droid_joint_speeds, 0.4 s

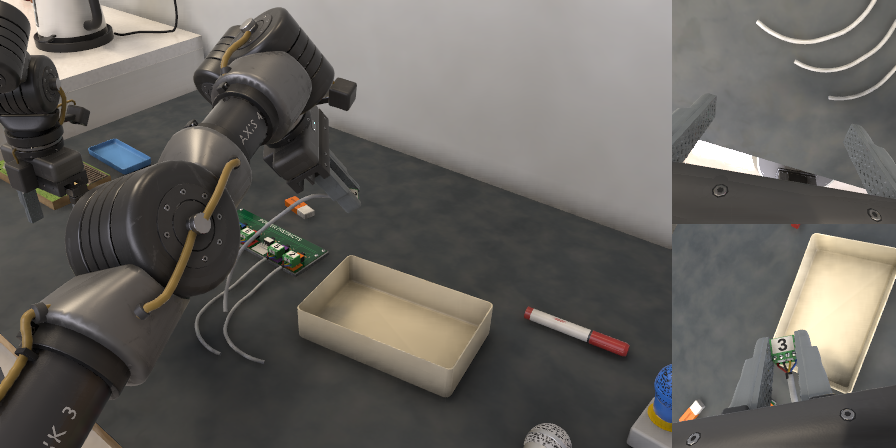R joints 102 -10 -27 10 -73 -89 -39, 755 -149 196, 43 -39 -82, -82 -56 -16, 19. L joints 124 19 -126 80 -72 35 147, 600 233 106, 0 0 -100, 0 -100 0, 110. Torso joints 546. Camera 153 -529 619, 70 46 -55, 54 -84 -2

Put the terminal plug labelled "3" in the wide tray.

[-0.08, 0.23, 0.47, 0.03, 0.42, -0.50, -0.06, 1.00, 0.00, 0.00, 0.00, 0.01, 0.00, -0.01, 0.01, 0.00, 0.003]
